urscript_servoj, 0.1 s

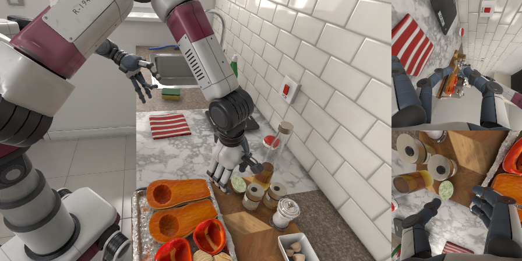R joints 130 4 -54 118 -103 36 -89, 365 -556 1024, 14 -16 -98, -93 31 -19, 62, tips 0 -41 145, 23 38 147, 0 38 147, -23 38 147. L joints 80 28 90 97 112 20 -35, 538 -127 1103, 15 -92 -36, 4 -35 93, 21, tips 0 23 145, 23 -103 129, 0 -16 147, -23 -103 129. Torso joints 287. Camera -30 -637 1490, 68 37 -63, 54 -84 9
servoj([2.2680, 0.0684, -0.9413, 2.0557, -1.8015, 0.6242, -1.5539]) # right
rq_move(130) # right
set_thumb([0.000, -0.041, 0.145]) # right
set_index([0.023, 0.038, 0.147]) # right
set_middle([0.000, 0.038, 0.147]) # right
set_ring([-0.023, 0.038, 0.147]) # right
servoj([1.4007, 0.4851, 1.5631, 1.6944, 1.9631, 0.3489, -0.6169]) # left
rq_move(213) # left
set_thumb([0.000, 0.023, 0.145]) # left
set_index([0.023, -0.103, 0.129]) # left
set_middle([0.000, -0.016, 0.147]) # left
set_ring([-0.023, -0.103, 0.129]) # left
set_torso([0.287])

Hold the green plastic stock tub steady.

servoj([2.2684, 0.0784, -0.9153, 2.0482, -1.7792, 0.6047, -1.6137]) # right
rq_move(129) # right
set_index([0.023, 0.039, 0.147]) # right
set_middle([0.000, 0.039, 0.147]) # right
set_ring([-0.023, 0.039, 0.147]) # right
servoj([1.2393, 0.4700, 1.6923, 1.6522, 2.0192, 0.3364, -0.7913]) # left
rq_move(255) # left
set_thumb([0.000, 0.011, 0.141]) # left
set_index([0.023, -0.101, 0.131]) # left
set_middle([0.000, 0.002, 0.138]) # left
set_ring([-0.023, -0.101, 0.131]) # left
